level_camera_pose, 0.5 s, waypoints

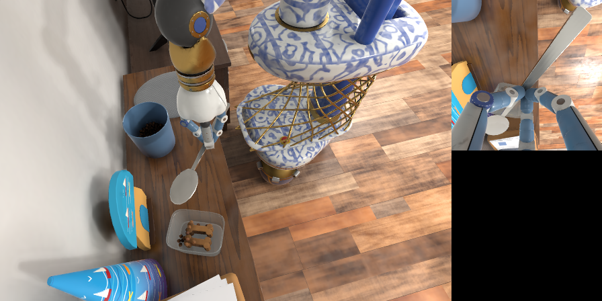R -53 438 290, 3 99 -11, 93 -7 -35, 0, tips 0 -12 145, 3 4 146, -6 4 146. Camera 633, -3 86 51, 100 4 0
R487609322503599489593493465000t500500500i500500500m500500500

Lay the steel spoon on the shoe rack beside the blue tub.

R482616334503599489600497501037t500526482i468479466m533481467
